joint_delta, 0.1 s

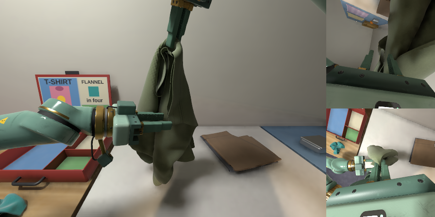R joints 150 1 -79 38 -127 144 -43, 537 -24 520, 25 21 -94, 58 -82 -3, 6. L joints 115 51 -85 130 72 -26 46, 485 1 334, 39 -90 -21, 92 40 0, 40. Torso joints 201. Base. Head 0 24. Camera 222 0 488, 91 0 -41, 0 -100 0

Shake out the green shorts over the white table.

R500500501500500500501501 B500500500
